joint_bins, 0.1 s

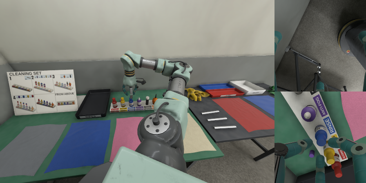R joints 71 101 -60 115 -124 123 92, 279 -538 130, 0 0 -100, 49 87 0, 34, tips 0 -24 146, 22 12 147, -22 13 147. L joints 124 46 -112 82 -107 118 -97, 524 330 238, 0 0 -100, 0 -100 0, 142, tips 0 82 147, 71 -41 147, -71 -41 147. Torso joints 266. Base. Head -69 35. Camera 56 -83 517, 29 -76 -58, -93 -36 0

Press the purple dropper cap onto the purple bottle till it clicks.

125 125 131 124 126 129 115 61 128 128 128 128 128 128 128 128 128 128 128 128 128 128 128 128 255 128 128 128 128 128 128 128 128 128 128 128 128 128 128 128
